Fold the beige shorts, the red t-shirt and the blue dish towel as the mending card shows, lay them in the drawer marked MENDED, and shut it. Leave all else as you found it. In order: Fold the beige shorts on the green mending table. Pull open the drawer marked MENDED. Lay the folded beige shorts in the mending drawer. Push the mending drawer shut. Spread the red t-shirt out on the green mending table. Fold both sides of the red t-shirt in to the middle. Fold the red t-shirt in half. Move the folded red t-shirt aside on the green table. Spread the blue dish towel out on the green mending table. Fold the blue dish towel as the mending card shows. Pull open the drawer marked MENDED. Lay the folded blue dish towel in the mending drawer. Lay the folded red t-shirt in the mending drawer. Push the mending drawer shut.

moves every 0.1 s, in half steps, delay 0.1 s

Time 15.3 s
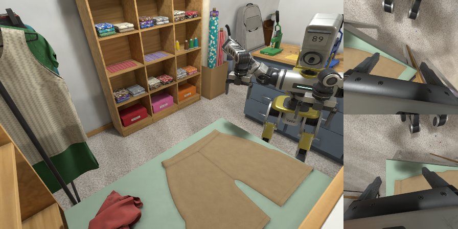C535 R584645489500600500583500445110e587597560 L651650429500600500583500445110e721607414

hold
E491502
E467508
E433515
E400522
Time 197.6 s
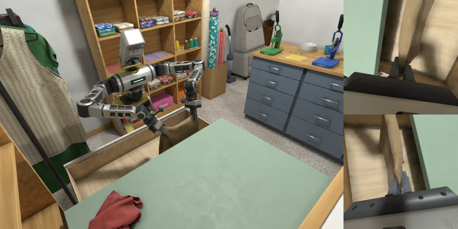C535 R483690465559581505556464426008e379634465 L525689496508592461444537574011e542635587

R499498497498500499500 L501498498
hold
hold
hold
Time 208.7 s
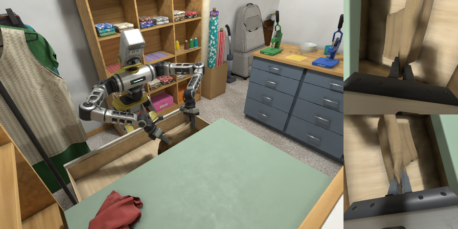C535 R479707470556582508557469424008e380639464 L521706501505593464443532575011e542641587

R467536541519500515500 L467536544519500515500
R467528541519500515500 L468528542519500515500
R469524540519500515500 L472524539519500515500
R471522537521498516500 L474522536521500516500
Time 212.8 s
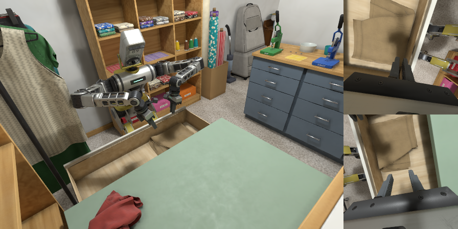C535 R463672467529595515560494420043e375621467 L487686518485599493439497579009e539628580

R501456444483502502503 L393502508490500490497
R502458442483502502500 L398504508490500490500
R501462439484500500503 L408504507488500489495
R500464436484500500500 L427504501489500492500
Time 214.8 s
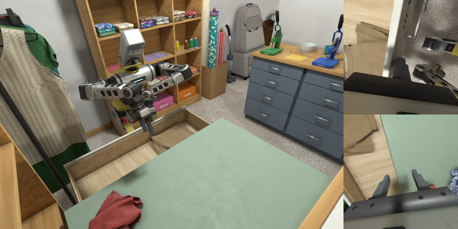C535 R464651427525595481558469424060e387613470 L452707515505595470442527577000e515628547

L525502466487500491500
L536502451484498487500
L542502443483498486500
L544502440483498486500
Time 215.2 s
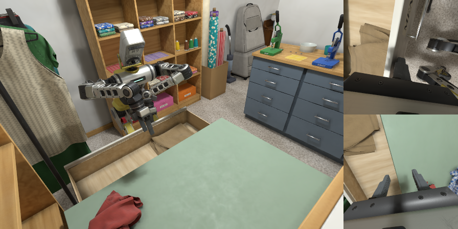C535 R463651427525595481558469424060e387613470 L454707512508594466443533576000e514628547

L547502439482498488500
L548502437480500487500e499492502
L548502437481500485500e500496500
L549502435481500485500e496500498
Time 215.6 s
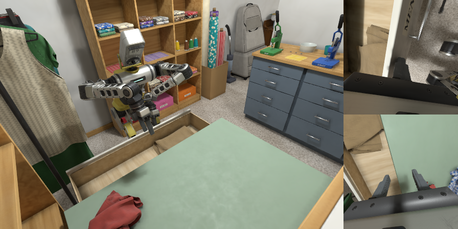C535 R463651427525595481558469424060e387613470 L461708503515589457446544572000e514627547

L550502434479498484500e499506497
L550502432479498484500e499506497
R501502498 L550502432479500484500
L553502431479500484500
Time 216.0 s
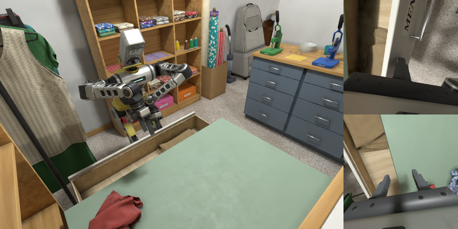C535 R463651427525595481558469424060e387613470 L470708491524581446451558565000e514628546

L553502431479500484500
L553504431478500486500
L552504433478500486500
L550504434481498485500
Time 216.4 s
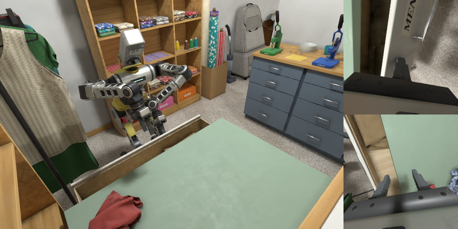C535 R463651427525595481558469424060e387613470 L478708481531570436457571557000e514631546

L548504437483498486500e491514491
L546504441485500490500e494510494
L544504444490500493500
L543504446492500493500
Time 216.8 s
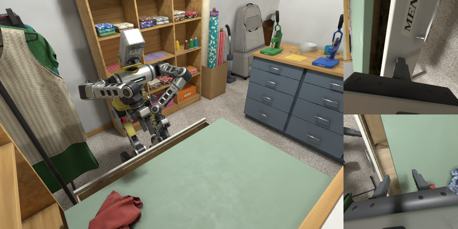C535 R463651427525595481557469424060e387613470 L485709472536561430463579549000e512632544

L541504445493500496500
L541504445493500496500
L540504447494500494500
L538506450494500494500
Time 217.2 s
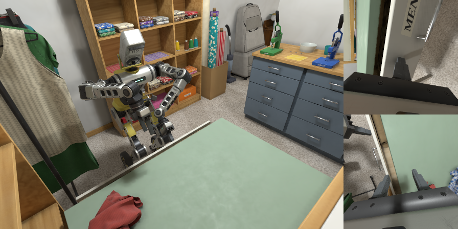C535 R463650427525595481558469424060e387613470 L491709463538557427465582546000e512635544

L537506452493500496500
L536506454493502496500
L536506454494502494500
L535506455496500495500e490516493
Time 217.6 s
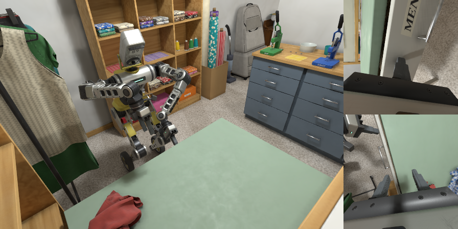C535 R463651427525595480558469424060e387613470 L497709455540552425468585542000e511639543

L532506458495500497500e489514492
L523506469
hold
hold
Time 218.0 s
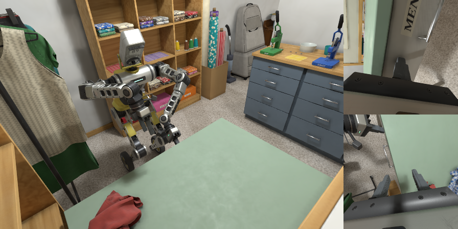C535 R463651427525595481557469424060e387613470 L501709450541549423470587540000e510640542

hold
L514506483
L516506479
L520506476
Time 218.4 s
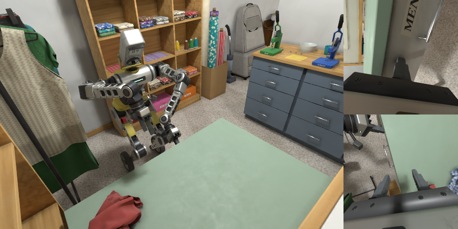C535 R463650427525595481558469424060e387613470 L501709450541549423470587540000e510640542

L520504476
hold
hold
L498498504
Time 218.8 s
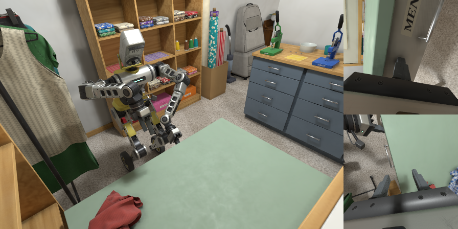C535 R463651427525595481558469424060e387613470 L502709449541550424470586540000e509640542

L485490524
L471480541
L468470546502500501510
L471466546508500507509e509452512
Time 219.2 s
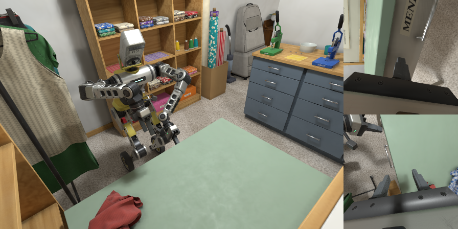C535 R464651427525595481558469424060e387613470 L498706454541549423470587540000e511638543

L474460548517500511507
L477452551519500515500
L480448553521500516507
L486440551523500517500
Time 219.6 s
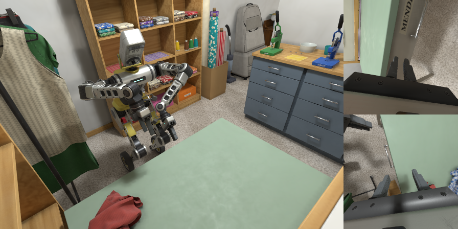C535 R464651427525595481558469424060e387613470 L493697465536561429463579549023e514626547

L491438550523500517508
L499440545521500516500
L505442537521500516505
L511446531521500516500
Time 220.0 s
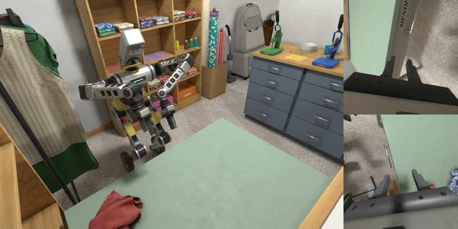C535 R464651427525595481558469424060e387613470 L492682476527576441453564561036e520612559

L517448527522498514506
L525450529523498512500
L531452531521500511506
L535454532520500513500
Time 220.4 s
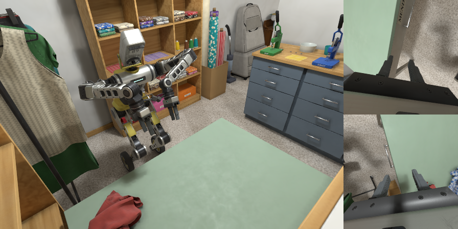C535 R463651427525595481558469424060e387613470 L496672481520586453448550569048e523608565

L538454534522498514506
L542454536523498512500e512490532
L545456538521498511506e511490531
L549456540520498513500
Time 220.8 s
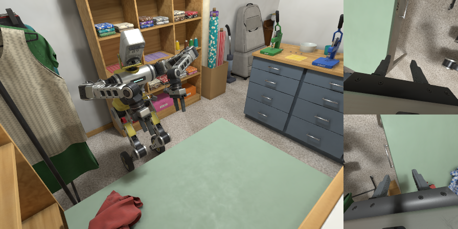C535 R463651427525595481558469424060e387613470 L506661490511594469443532576060e527606574

L547460539520498513500
L531476523512500507500
L510492507
hold
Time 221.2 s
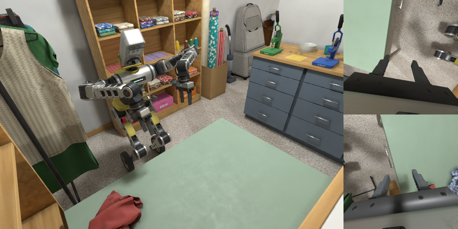C535 R463651427525595481558469424060e387613470 L512656495505597478441521578060e529606577

hold
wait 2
B502500500
B510500500
B521500501
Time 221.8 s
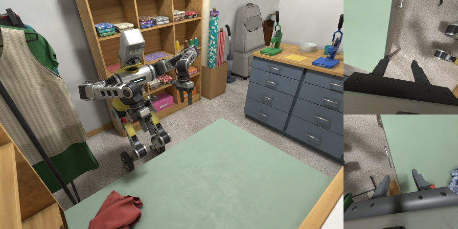C535 R464651427525595481558469424060e387613470 L513656495506597478441522578060e529606577

L502502496502500501500 B532500501
B542500501
B550500501
B557500502
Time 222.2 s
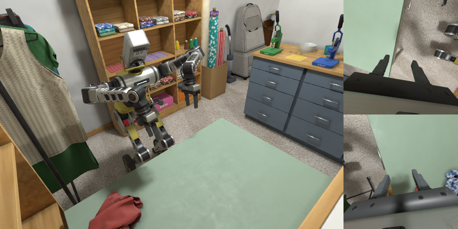C535 R473651415525595481558469424060e395613460 L521656483506597478441521578060e536606567

B562500502
B566500502
B568500502
B568500502
